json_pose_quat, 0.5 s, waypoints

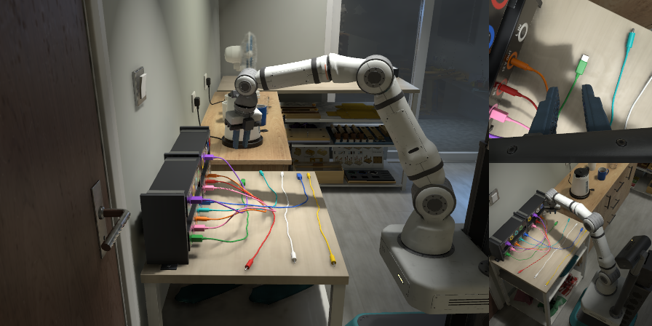R 625 -228 160, 11 -23 -97, -89 -45 0, 25. Base. Camera 637 1154 624, -2 -93 -36, -100 2 -1
{"arm": {"position": [0.625, -0.228, 0.160], "rotation": [0.068, 0.844, -0.521, 0.108], "gripper": 0.025}, "base": [0.000, 0.000, 0.000]}

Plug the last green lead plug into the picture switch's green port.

{"arm": {"position": [0.616, -0.252, 0.081], "rotation": [0.086, 0.754, -0.644, 0.098]}}
